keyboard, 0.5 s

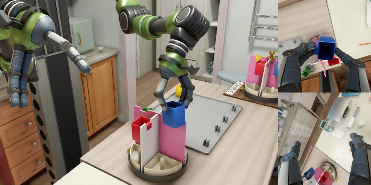R -171 186 442, 36 73 -59, -90 44 -1, 126, tips 0 -75 146, 12 74 147, -12 74 147. L 93 353 659, 4 99 -15, -84 -5 -55, 47, tips 0 32 145, 12 -32 147, -12 -32 147. Base. Camera 629, -1 43 90, 100 3 0

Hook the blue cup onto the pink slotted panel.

L> a5 f36 w11 i7 q15 j1 x15
